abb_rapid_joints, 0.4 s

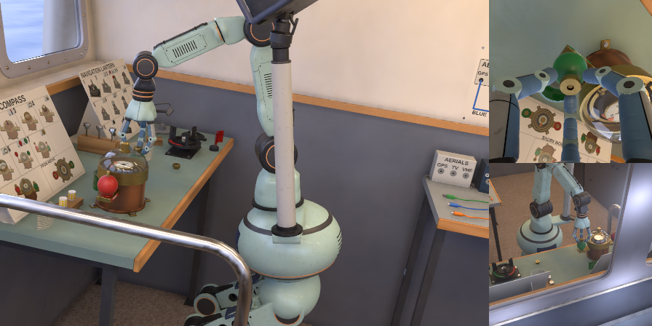R joints -17 -1 111 -3 59 -79, 368 106 142, 0 1 -100, -12 99 1, 36, tips 0 -27 147, 22 13 147, -22 13 147. Torso joints 151. Base. Camera -156 1720 705, 11 -94 -32, -98 -17 14
MoveAbsJ [-16.5,-0.9,111.1,-3.5,58.7,-78.8], vmax, fine, tool0;
g_MoveTo 35.6;
Set_thumb [0.0,-26.6,147.3];
Set_index [22.0,12.9,146.8];
Set_middle [-22.1,12.5,146.8];
Set_torso [151.5];
Set_base [0.0,0.0,0.0];

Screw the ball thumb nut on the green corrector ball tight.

MoveAbsJ [-16.5,-0.5,110.5,-3.5,59.6,-134.2], vmax, fine, tool0;
g_MoveTo 24.6;
Set_thumb [0.0,-19.5,147.2];
Set_index [17.0,9.9,146.8];
Set_middle [-17.1,9.5,146.8];
